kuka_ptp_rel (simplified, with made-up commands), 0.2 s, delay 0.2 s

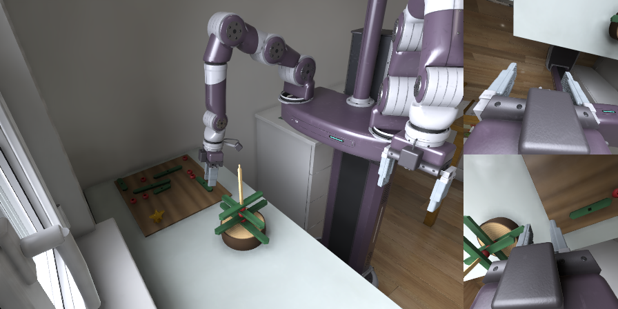R joints 5 55 -5 124 -6 -6 17, 444 -217 911, 20 -1 -98, -26 -96 -5, 37. L joints 36 -4 21 123 0 40 -36, 282 346 1120, 0 0 -100, 0 -100 0, 94. Torso joints 806. Base. Camera 842 544 1529, -47 -71 -52, -81 58 -6

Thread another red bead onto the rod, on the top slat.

R: PTP_REL {A1 3.63, A2 4.16, A3 -0.08, A4 -5.88, A5 -0.07, A6 -3.59, A7 -1.73}
